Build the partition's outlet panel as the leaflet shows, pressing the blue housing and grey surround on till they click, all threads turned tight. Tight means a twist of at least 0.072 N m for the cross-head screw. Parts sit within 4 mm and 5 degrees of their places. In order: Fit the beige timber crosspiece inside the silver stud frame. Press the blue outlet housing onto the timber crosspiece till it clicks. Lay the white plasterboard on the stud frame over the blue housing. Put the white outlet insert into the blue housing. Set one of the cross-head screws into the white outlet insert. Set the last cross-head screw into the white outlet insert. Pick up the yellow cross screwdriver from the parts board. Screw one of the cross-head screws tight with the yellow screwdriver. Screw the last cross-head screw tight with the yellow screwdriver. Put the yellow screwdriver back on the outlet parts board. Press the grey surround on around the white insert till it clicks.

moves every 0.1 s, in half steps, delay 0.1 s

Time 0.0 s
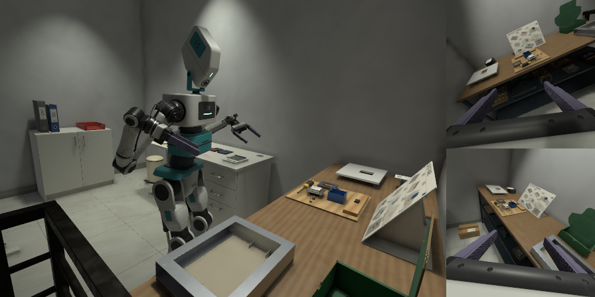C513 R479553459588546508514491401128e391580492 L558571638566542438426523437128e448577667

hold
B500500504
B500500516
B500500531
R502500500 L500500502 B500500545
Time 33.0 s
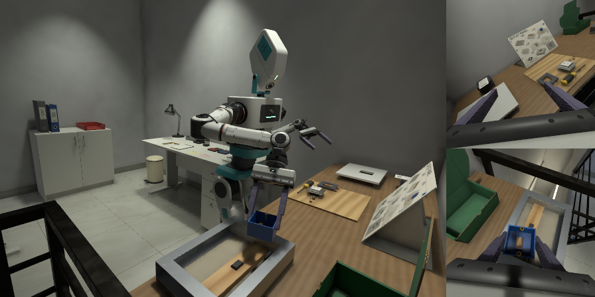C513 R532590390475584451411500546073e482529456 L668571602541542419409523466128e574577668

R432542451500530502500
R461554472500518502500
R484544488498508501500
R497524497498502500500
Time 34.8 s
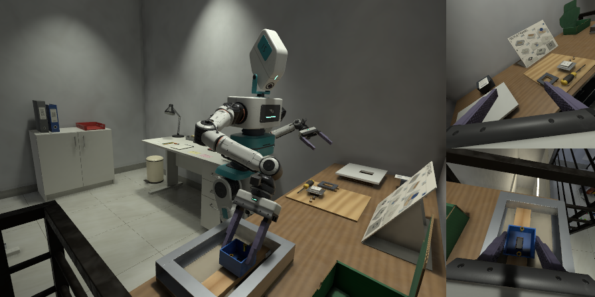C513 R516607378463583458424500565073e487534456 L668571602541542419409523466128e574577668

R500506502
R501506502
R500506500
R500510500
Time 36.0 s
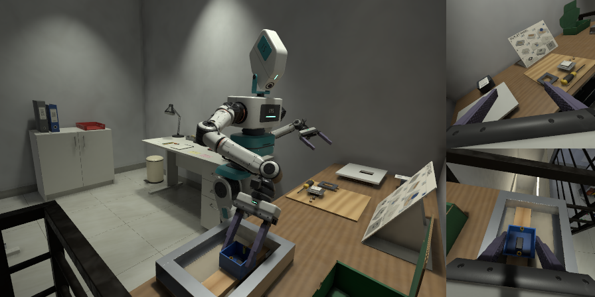C513 R516609378462581456425500566073e488536456 L668571603541542419409523466128e574577668

R502520500
R502510500e498492500
R502500500
R502492500
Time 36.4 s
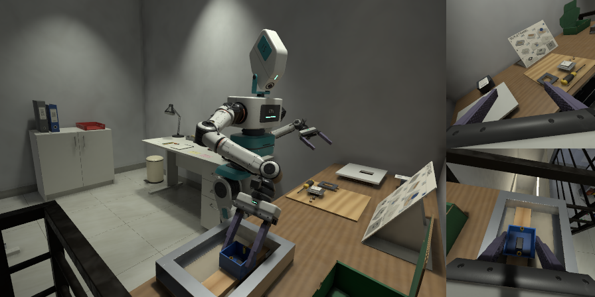C513 R516609378462581456425500566073e488535456 L668571602541542419409523466128e574577668

R501488502
R500490500
R502494500
hold
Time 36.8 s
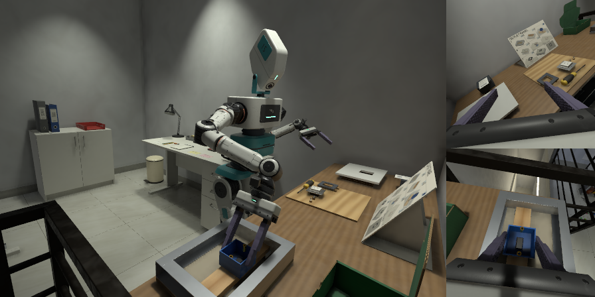C513 R516608378463582458425500566073e487534456 L668571602541542419409523466128e574577668

hold
hold
R502508500
R502516500500500500515
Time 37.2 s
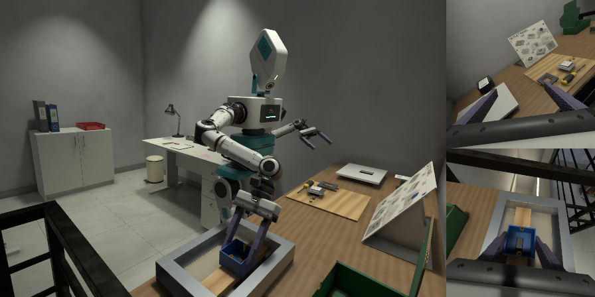C513 R516607378463582457425500566073e487534456 L668571602541542419409523466128e574577668

R500512502
hold
hold
R500504500
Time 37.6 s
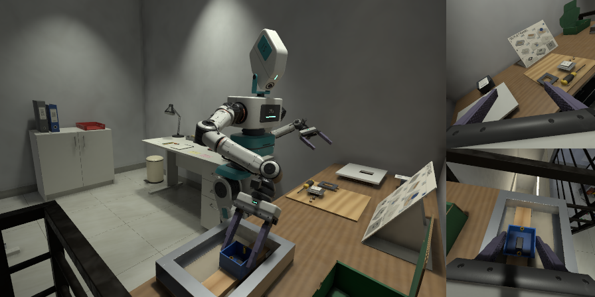C513 R516609378462582457424500566088e487534456 L668571602541542419409523466128e574576668

R500500500
hold
hold
hold
R500474500 L517514488507506504500
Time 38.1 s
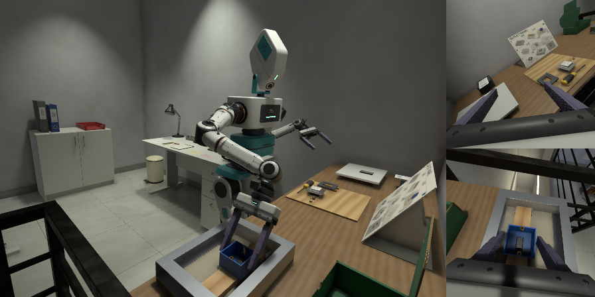C513 R516609378463582457424500566088e488534456 L668571602541542419409523466128e574577668

R504444501500498500500 L537530476517514508500
R521416505500488500500 L556546462526524510500
R543402510500476502500 L569558453534530512500
R568408518498468501500 L577562453538532511500
